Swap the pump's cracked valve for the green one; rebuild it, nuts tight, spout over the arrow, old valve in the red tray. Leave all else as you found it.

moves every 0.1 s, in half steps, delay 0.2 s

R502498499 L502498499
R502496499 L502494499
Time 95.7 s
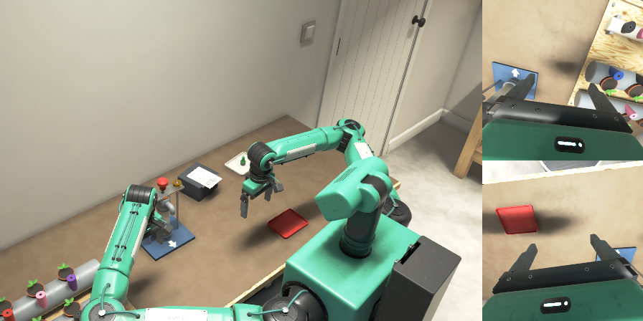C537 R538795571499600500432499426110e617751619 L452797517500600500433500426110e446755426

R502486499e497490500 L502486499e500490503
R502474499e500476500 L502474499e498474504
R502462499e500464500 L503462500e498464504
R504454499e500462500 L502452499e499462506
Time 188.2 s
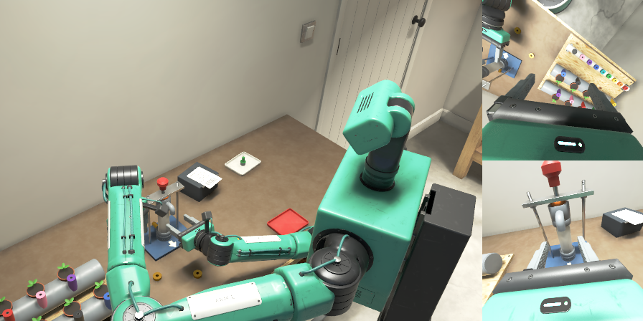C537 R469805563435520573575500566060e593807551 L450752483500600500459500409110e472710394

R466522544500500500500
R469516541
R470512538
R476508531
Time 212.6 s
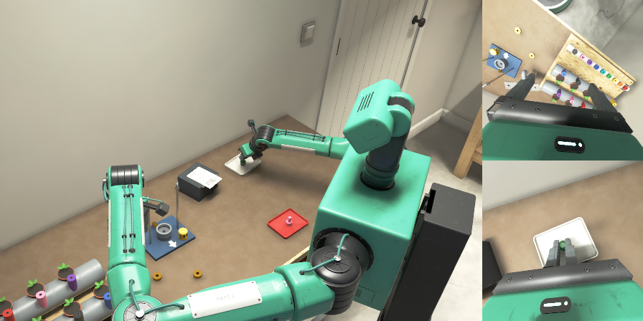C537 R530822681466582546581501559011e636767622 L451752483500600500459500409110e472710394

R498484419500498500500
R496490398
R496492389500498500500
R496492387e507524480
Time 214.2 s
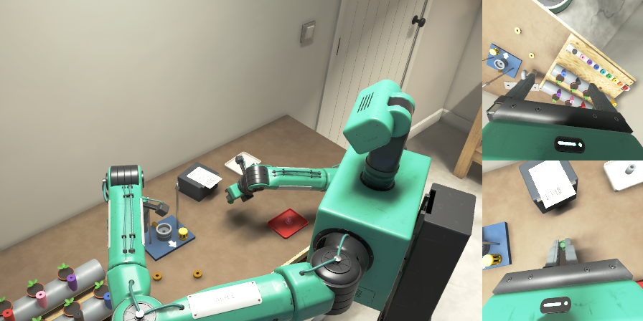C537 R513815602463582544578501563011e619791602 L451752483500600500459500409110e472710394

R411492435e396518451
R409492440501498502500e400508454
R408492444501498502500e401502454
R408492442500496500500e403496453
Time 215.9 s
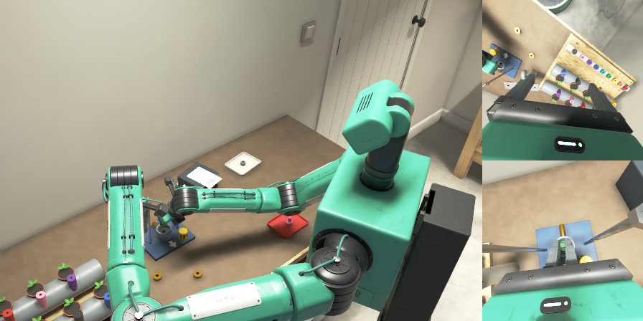C537 R460814573462582543575501566011e568789577 L450752483500600500459501409110e472710394

hold
hold
R503498503
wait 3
R503502501
R503506501
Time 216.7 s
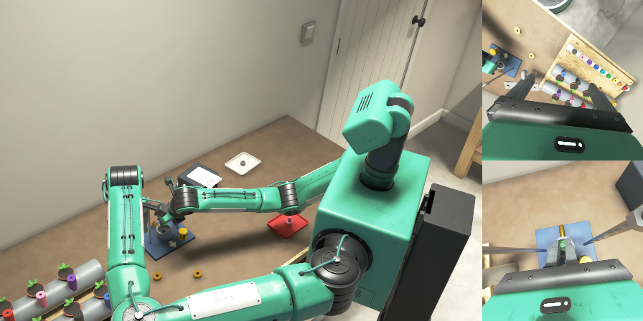C537 R460814573462582543575501566011e568789578 L450752483500600500459501409110e472710394

R504508499
R504508499
R502508499
R503508501
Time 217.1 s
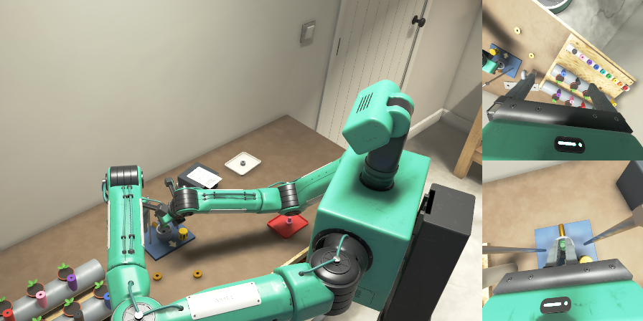C537 R460816573462582543575501566011e569790577 L450752483500600500459501409110e472710394

R503508501
R503510501
R503508501
R502508499
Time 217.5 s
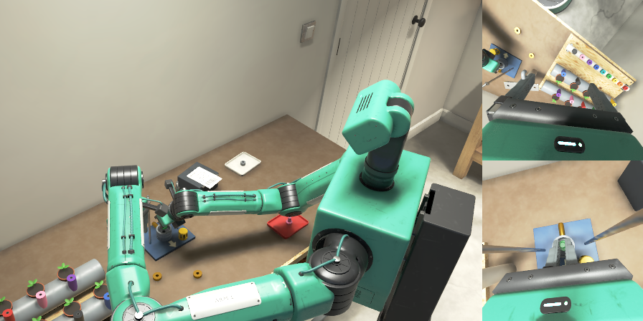C537 R460818573462582543575501566011e569790577 L450752483500600500459501409110e472710394

R503508501
R503508501
R503508501
R503508501
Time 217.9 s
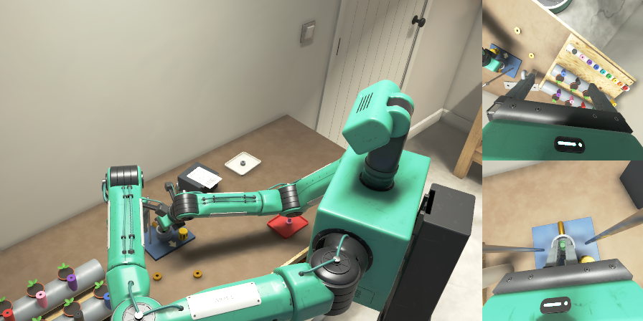C537 R460820573462582543575501566011e570791577 L450752483500600500459501409110e472710394

R503510501
R503510503
R503496501
hold
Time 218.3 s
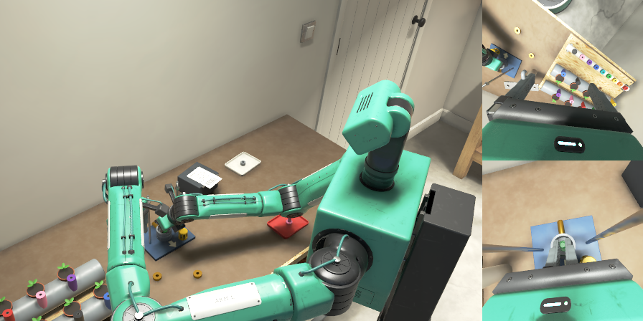C537 R460822573462582543575501566011e570791576 L450752483500600500459501409110e472710394

hold
hold
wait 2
R503498501500500500509
hold
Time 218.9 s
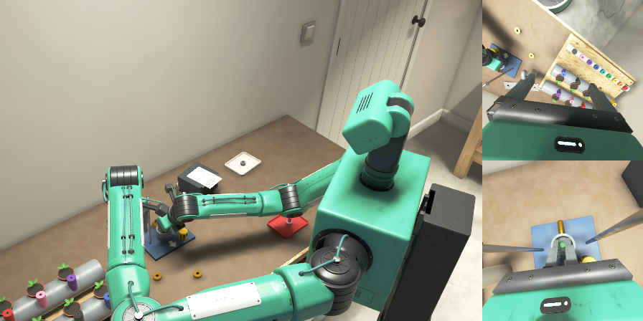C537 R460822573462582543575501566011e570791576 L450752483500600500459501409110e472710394

hold
hold
R504494500
R511478491
R523464482500500500527
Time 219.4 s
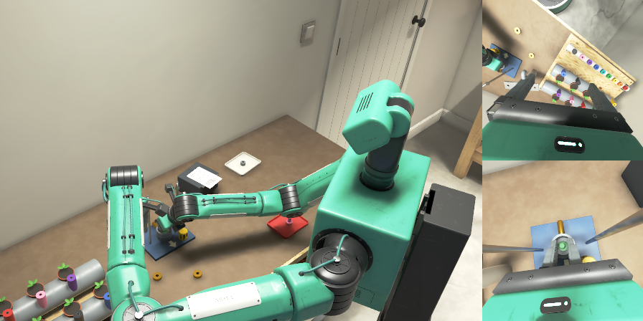C537 R460821573462582543575501566020e570791577 L450752483500600500459501409110e472710394

R541466479
R559478481
R574496485498500501500
R578506490
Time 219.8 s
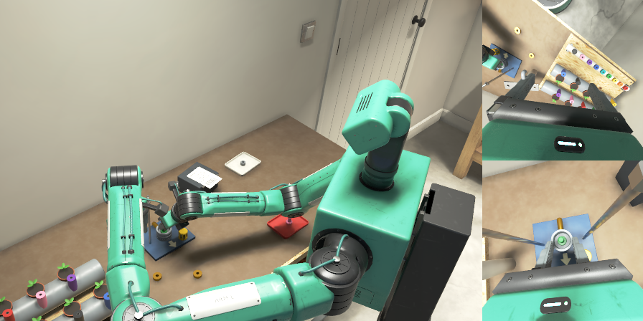C537 R468815569462582543575501566047e574793578 L450752483500600500459501409110e472710394

R565510495
R542506496
R521502498
hold
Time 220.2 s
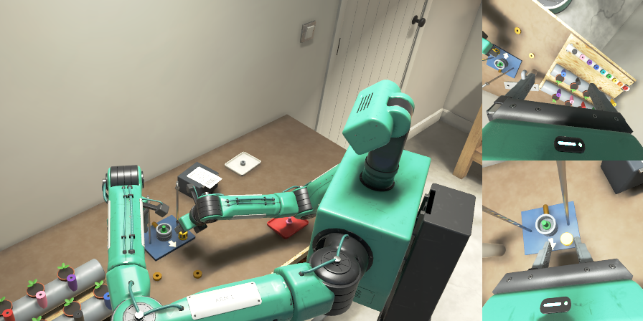C537 R480817567461582542575502566047e584796581 L451752483500600500459500409110e472710394

hold
hold
hold
R495512509
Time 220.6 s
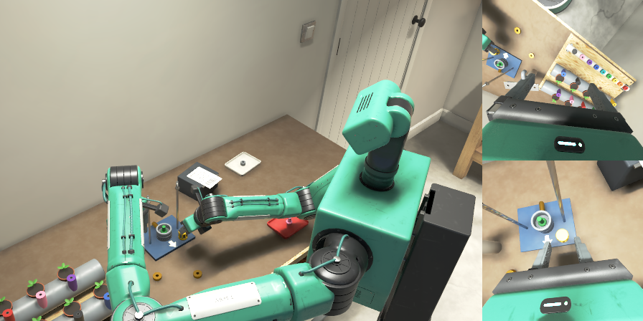C537 R481817567461582542575501566047e585796581 L450752483500600500459501409110e472710394

R487528516
R483538522502500499500
R485536521e498502494
R487530516
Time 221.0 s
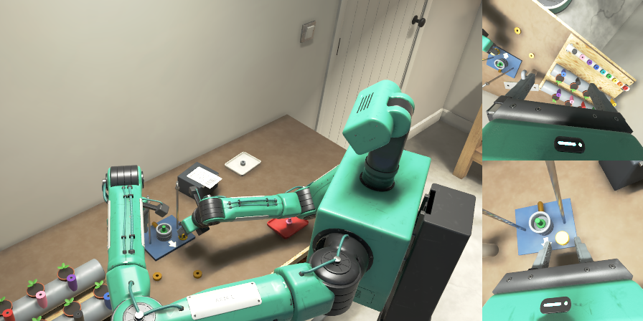C537 R479822570462582543575501566047e585796581 L450752483500600500459500409110e472710394

R491520510
R496510506
hold
hold
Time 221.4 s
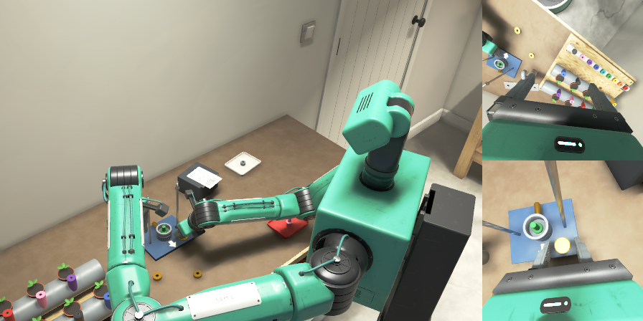C537 R476827572462582543575500566047e584797580 L450752483500600500459500409110e472710394

R504498500500498500481
hold
hold
hold
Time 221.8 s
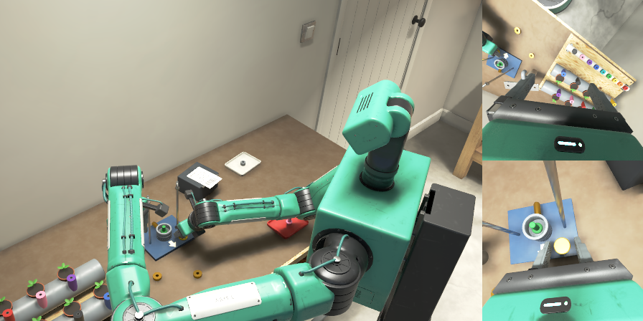C537 R477827572461582543575500567032e585797581 L450752483500600500459500409110e472710394

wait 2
R500482500
R497464499
R490448497
R483440496
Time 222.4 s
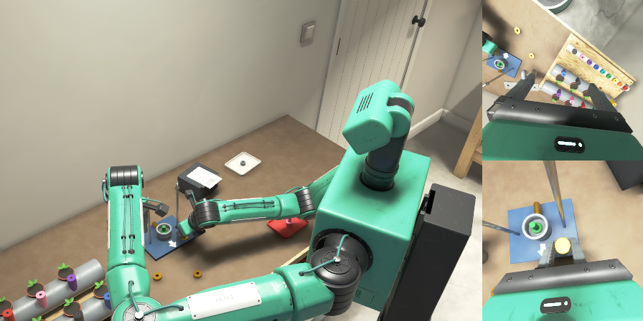C537 R476825572461582543575500567032e584796581 L450752483500600500459500409110e472710394

R464446491
R446458489
R443476497501502502500
R447490508
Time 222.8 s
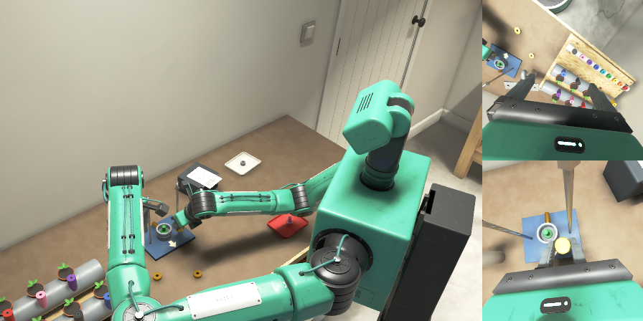C537 R470814571462582543575500567032e574792580 L451752483500600500459500409110e472710394

R465500514
R481502516
R494502511
hold
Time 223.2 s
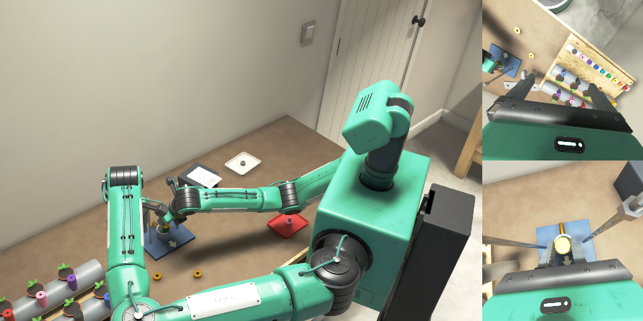C537 R460813573461581543575501566032e568789578 L450752483500600500459500409110e472710394

hold
hold
hold
hold
hold
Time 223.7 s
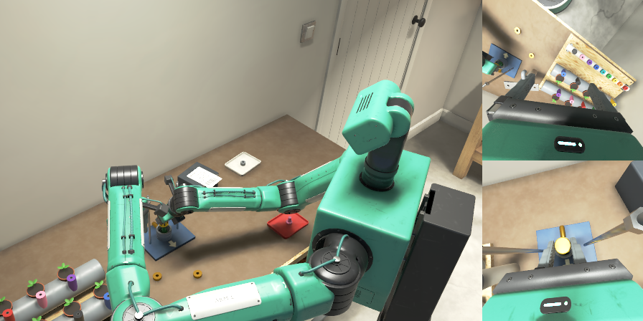C537 R460813573461581543575501566032e568789579 L450752483500600500459501409110e472710394

R502500499
R502506499
R504508499
R504508499
R502508499
R502510499
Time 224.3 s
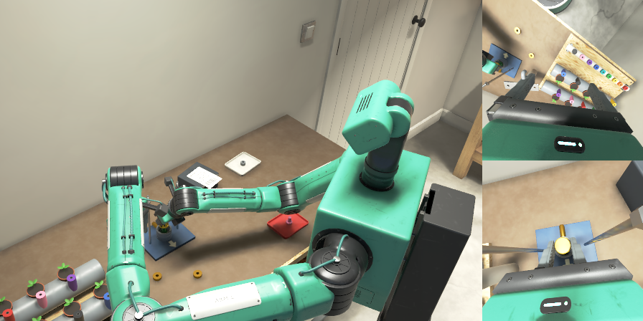C537 R460815573461581543575501566032e568789578 L450752483500600500459501409110e472710394

R502510499
R504510500
R504510500
R503510501
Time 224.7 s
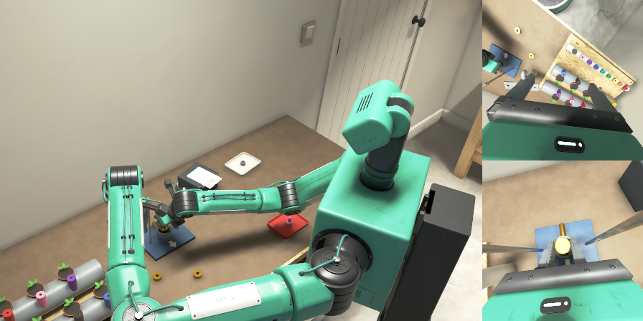C537 R460817573461581543575501566032e569789578 L450752483500600500459501409110e472710394

R502508499
R502508499
R503508501
R503508501
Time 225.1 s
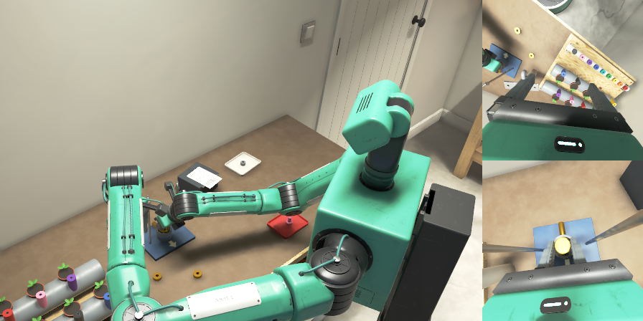C537 R460820572461581543575501566032e569790577 L450752483500600500459501409110e472710394

R503510501
R503510501
R503506501
R503498501
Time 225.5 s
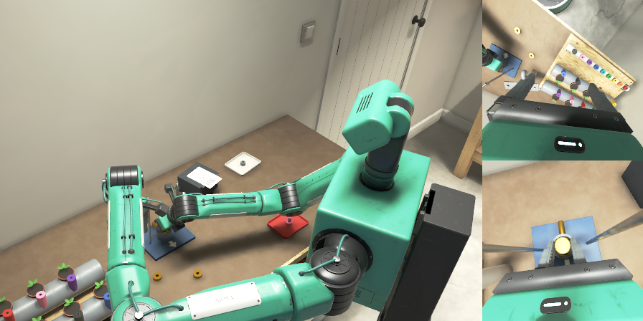C537 R460822573461581543575501566032e569790577 L450752483500600500459501409110e472710394

hold
hold
hold
hold
hold
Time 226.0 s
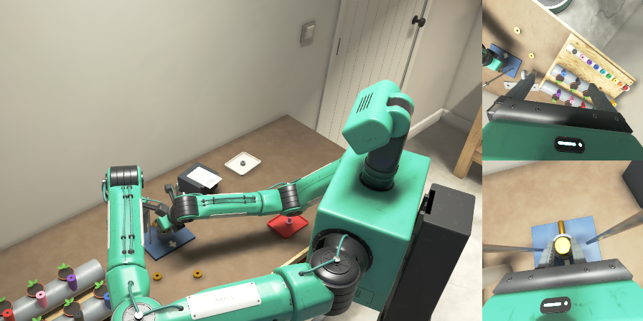C537 R460822573461581543575501566032e569790577 L450752483500600500459501409110e472710394

R502498499500500500514
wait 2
R503498501
R506494498
R513478490
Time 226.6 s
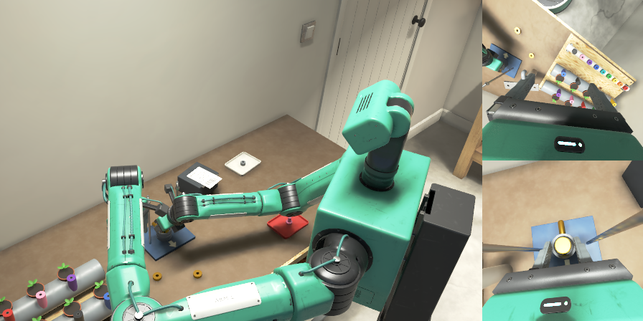C537 R460822572461581543575501566046e569790577 L450752483500600500459501409110e472710394

R520462479501498502514
R522458463507492506500
R523464450514486514500
R521474440519482520500
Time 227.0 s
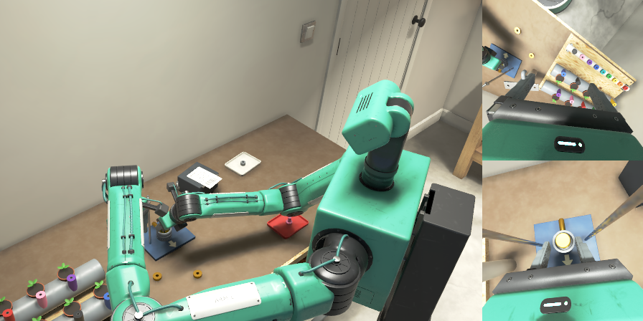C537 R463816568459580544573501568060e571791578 L450752483500600500459501409110e472710394

R517482435523478525500
R507482432524476527500
R501482433522476528500
R490482433521476530500
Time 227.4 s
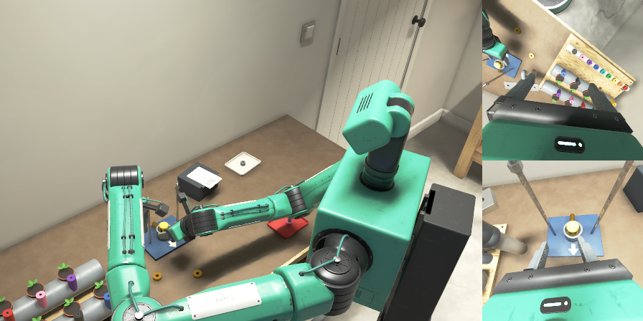C537 R465810553437561548560500580060e576794578 L451752483500600500459501409110e472710394

R480484435519476531500
R468482437517476532500
R460482438516476530500
R460482445514478529500
